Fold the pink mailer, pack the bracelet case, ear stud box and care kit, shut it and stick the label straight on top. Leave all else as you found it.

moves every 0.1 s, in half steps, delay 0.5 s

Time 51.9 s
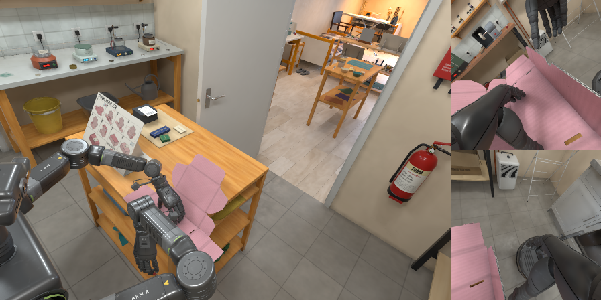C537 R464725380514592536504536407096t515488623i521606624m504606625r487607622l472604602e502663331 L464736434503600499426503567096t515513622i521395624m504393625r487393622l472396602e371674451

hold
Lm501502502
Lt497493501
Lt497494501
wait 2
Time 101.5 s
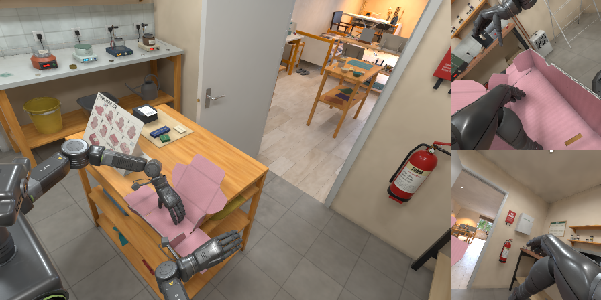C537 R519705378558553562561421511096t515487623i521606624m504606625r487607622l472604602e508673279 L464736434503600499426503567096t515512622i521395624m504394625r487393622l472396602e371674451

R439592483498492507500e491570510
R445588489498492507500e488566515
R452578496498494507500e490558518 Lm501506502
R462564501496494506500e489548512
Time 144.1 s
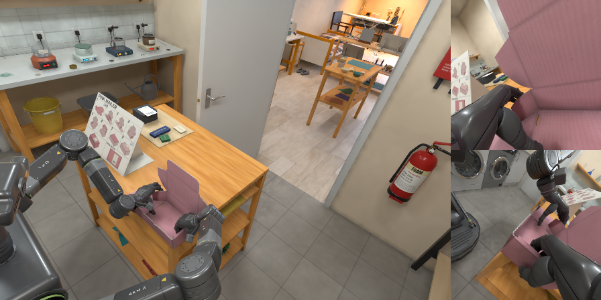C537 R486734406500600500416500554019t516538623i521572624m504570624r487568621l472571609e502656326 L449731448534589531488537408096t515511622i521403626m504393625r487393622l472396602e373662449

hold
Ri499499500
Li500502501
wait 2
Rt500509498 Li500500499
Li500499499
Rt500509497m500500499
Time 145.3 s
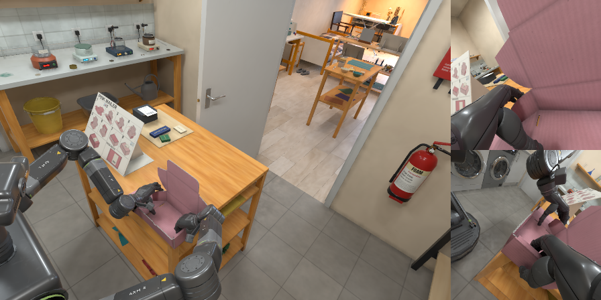C537 R486734406500600500416500554018t515538623i520572625m504570624r487568621l472571609e502656326 L449730447534588532488537408096t515511623i521403626m504393625r487393622l472396602e373662449

Rt499493502 Li500502500
Rm500497501r500495500l500495500 Li500503501
Rm500495500r500501500l500495500
Rm500495500l500494500
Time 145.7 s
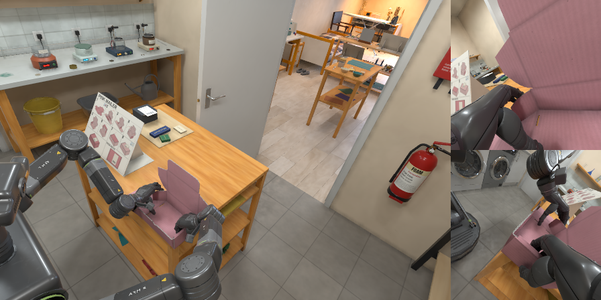C537 R486734406500600500416500554018t516539622i521572625m504571624r487568621l472571609e502656326 L449730448534589531488537408096t515511623i521402626m504393625r487393622l472396602e373662449

Rt501504499i500497499m500499499r501500500l500502500 Li499502500
Rt502517494i500490498m500497498r500498499 Lt499497501i499501500
Rt503528488i499484496m500493497r500496499 Li500499499
Rt504529487i499485496m501491497r500496499 Li500499500
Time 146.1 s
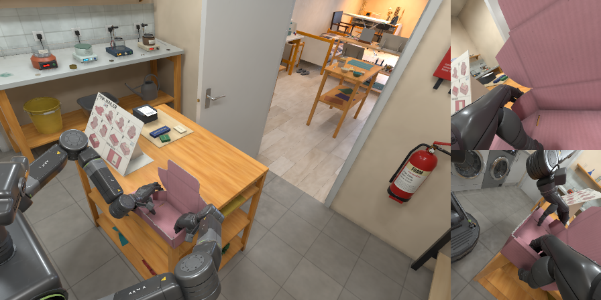C537 R486734406500600500416500554024t515532624i521574626m504568625r487565622l472565609e502656326 L449731448534589531488537408096t516511623i521403626m504393625r487393622l472396602e373662449

Rt503525488i499488497m501492498
Rt503523489r500498500l500498500
Ri500490497r500498500l500497500 Li501503500
Rt503524488i500490497m500495498 Li501504501
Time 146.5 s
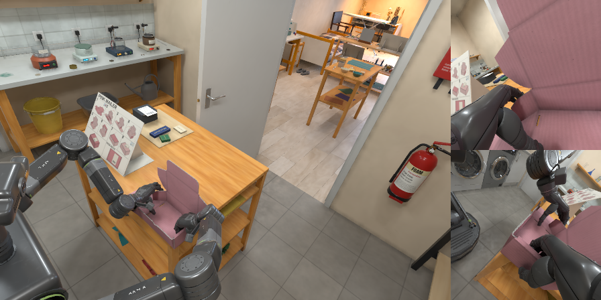C537 R486735406500600500416500554011t515539622i521566624m504565624r488564621l473567609e502656326 L449730448534588532488537408096t515511623i520403626m504393625r487393622l472396602e373662449

Rt503525488i500490497m500494498r500498500l500498500 Li501505501
Lt501497500
Ri500489497r500498500 Li500505501
hold
Rm500494497r500498499 Lt501496501
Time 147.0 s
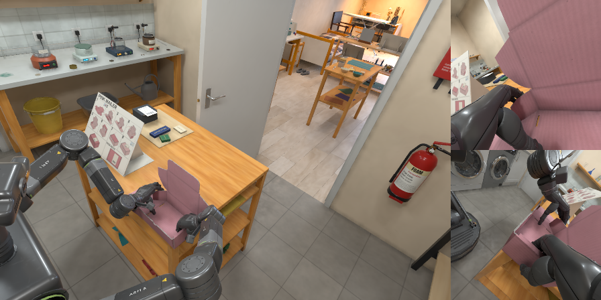C537 R487735406500600500416500554004t516542622i520562624m505561624r488560620l473565609e503656326 L450730448534589532488537408096t514511623i520402626m504393625r487393622l472396602e373662449

Rr500499500 Li500503501
Lt502496501
Rr500499500
Ri499490496 L490504508i500502500
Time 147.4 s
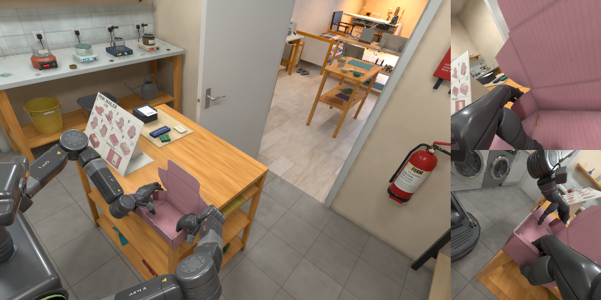C537 R487735406500600500416500554004t516542622i521562624m505560624r488559621l473563609e503656326 L450731447534589531488537408096t515511622i521404626m504393625r487393622l472396602e373662449

Rt502525487 L477490514i500501500
Rt502524488 L468476518t501497501
R498496501t502524488i500487496m500491497r501496499l500498500 L460462514t499501501i500501501
R497496499500498500500 L455460505t499503500i500496499
R497498503500496500500 L453464498t499504499i500491498
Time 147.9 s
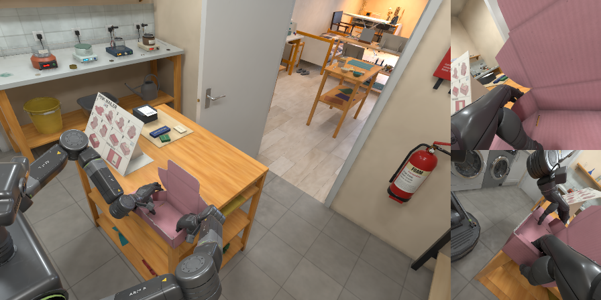C537 R487735406500600500416500554004t516542622i521562624m504560624r487559621l473563609e503656326 L449730448534588532488538408096t515511622i521404627m504393625r487393622l472396602e372662449

R489500510500492500500 L453470493i500492497e460476506
R483500517500490500500 L454470495
R477498519500488500500 L454472495i500495498
R477498519501488497500 L456470494
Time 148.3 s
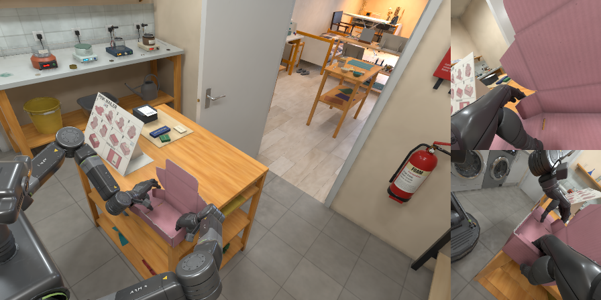C537 R486734407500600500416500554004t515543622i521563624m504561624r488559621l473562609e502656326 L443726451534588533488539409095t516509624i521404627m504393625r487393622l472396602e364658451

R478500516499490498500 L459474493
R483502512500492500500 L466478493
R488508508500494500500 L477486495
R494512502
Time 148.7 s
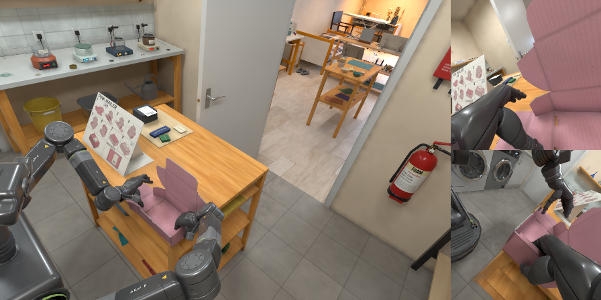C537 R484735409499600500413499549003t516543622i521563625m504560624r488558621l473561609e501658329 L435720450534588534488540409096t515512623i521399626m504393625r487393622l472396602e356654451

R497514499
Rt500524489m501492496r500499499
hold
hold
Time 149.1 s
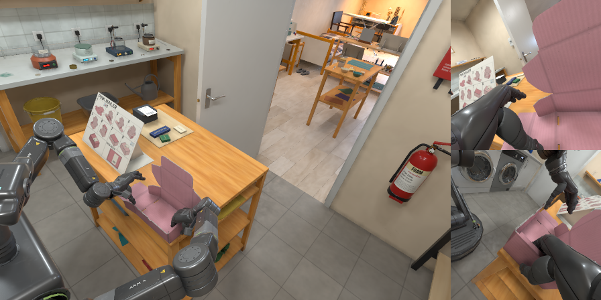C537 R480735412500600500410500544003t516543622i521563625m504560624r488557621l473561609e500659333 L427716449534588534489540409096t515512623i521399626m504393625r487393622l472396602e349653452

L500498500
hold
hold
hold
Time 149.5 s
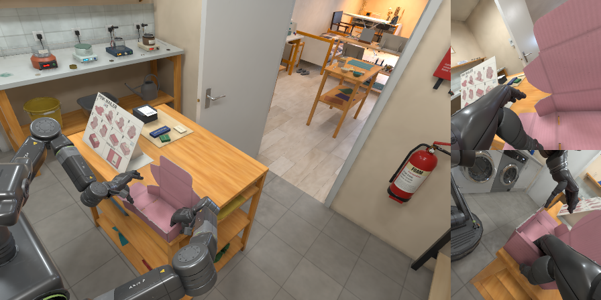C537 R480735413500600501410500543003t516543623i521563625m505560624r488557620l473561609e500659334 L427716449534588534488540409096t515512623i521399626m504393625r487393622l472396602e349653452

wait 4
Rt499523488m500491495
hold
hold
L498488511496492512500
L498474520490484525500e512460487
L505452509484482533500
L514436487479484531500
Rt498522489m500491496 L525426455476488523500
L534422433476492515500
L537428417477494508500e552452467
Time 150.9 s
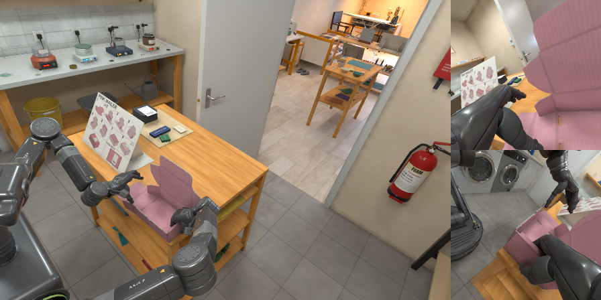C537 R480735413500600501410500543003t516543622i521563624m504559623r488557620l473561609e500659334 L426715450529590533490538408096t515512623i521398625m504393625r487393622l472396602e350650451

L539436410480496503500
L540444403482498498500e554458462
L540454401483500495500e549450453
L542464401483500493500e550452449
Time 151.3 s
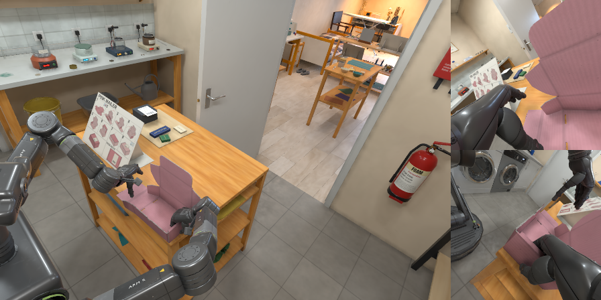C537 R480735413500600501410500543003t516543622i521563624m504559623r488557620l473561609e500659334 L429703446510597522494523403096t515512623i521398625m504393625r487393622l472396602e357640446

L543474398484500491500e552466454
L544488396485502493500e563484457
L544504396487502492500e568494457
L543524398488502496500
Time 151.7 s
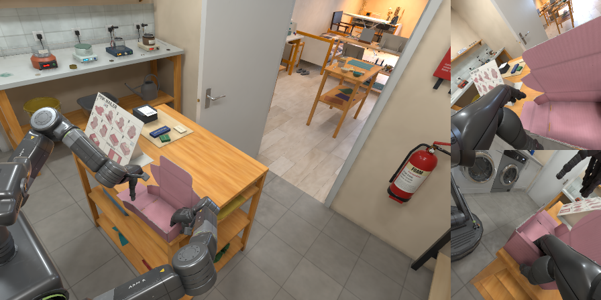C537 R480735413500600501410500543003t516543622i521563624m504559623r488557620l473561609e500659334 L437691428508599509496510401096t515512623i521398625m504393625r487393622l472396602e368631438

L539542406489502498500
L535564418490502501500
Rt498521490r500498499 L529582431492504503500
L524596447496504506500e575572484
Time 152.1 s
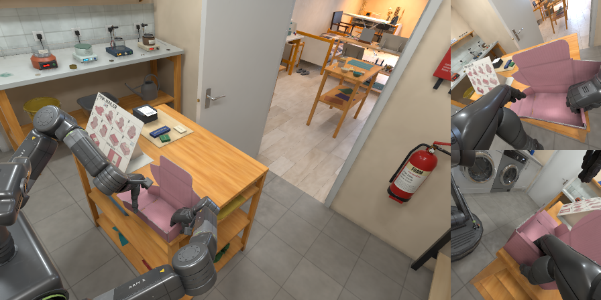C537 R480735412500600501410500543003t516543622i521563624m504559623r488557620l473561609e500659334 L446687407513599499495500400096t515512623i521398625m504393625r487393622l472396602e379627429

L517600462498504507500e571604503
L512592481498502507500e558618514
Re501506502 L511576494498502507500e537594510
L512556509e520572510
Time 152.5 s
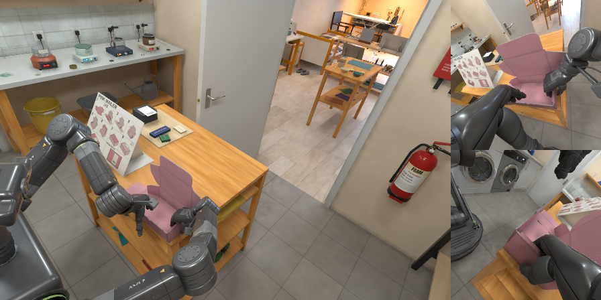C537 R480735412500600501410499543003t516543622i521563624m504559623r488557620l473561609e500659334 L454697389513599493494493400096t515512623i521398625m504393625r487393622l472396602e394632422

L515540520e507554514
L515522524e499536515
L515508524e497516510
L515496520e496502506
